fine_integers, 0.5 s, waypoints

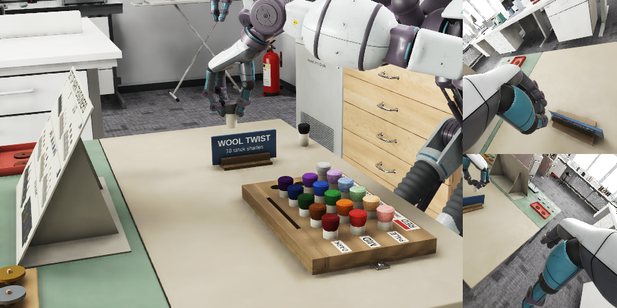R 470 -364 1157, 0 0 -100, 100 0 0, 119, tips 21 -14 152, 30 130 154, 6 130 155. L 782 47 997, 0 -1 -100, -48 88 -1, 16, tips 21 -38 153, 34 -74 155, 9 -77 155. Base. Camera 1621 1328 1366, -52 -80 -30, -83 55 -4
46983,-36366,115657,-22210,-22216,-25,11900,2130,-1361,15190,2993,12961,15359,576,13028,15451,78239,4702,99657,-7779,30422,-207,1632,2145,-3847,15308,3351,-7381,15484,896,-7657,15454,0,0,0

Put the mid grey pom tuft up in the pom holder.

47018,-36378,115683,-22219,-22218,-3,11900,2124,-1353,15192,2996,12954,15362,572,13023,15453,78017,24961,98527,-7783,30476,-114,131,2243,-4724,15107,3341,-6890,15337,877,-7261,15320,-2,3,0
